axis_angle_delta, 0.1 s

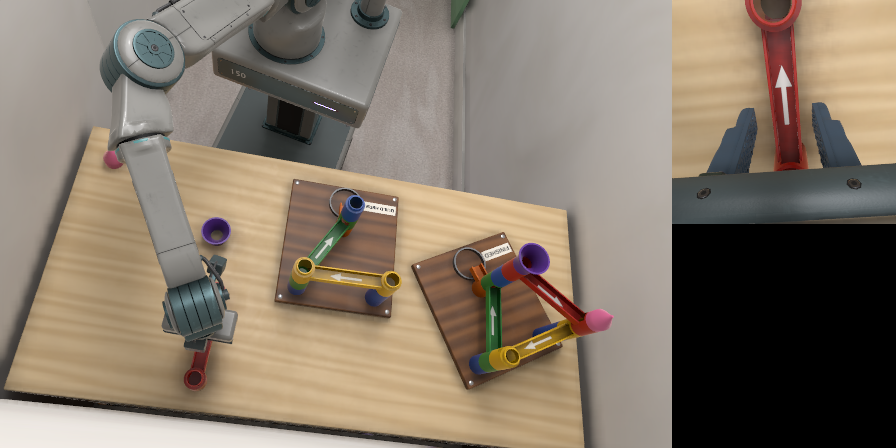R 697 81 829, 0 -1 -100, -17 99 -1, 43. Base. Camera 818 200 1769, -40 4 -92, -30 94 17

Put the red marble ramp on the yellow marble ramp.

position: 0.0 0.0 -3.4
base: 0.0 0.0 0.0
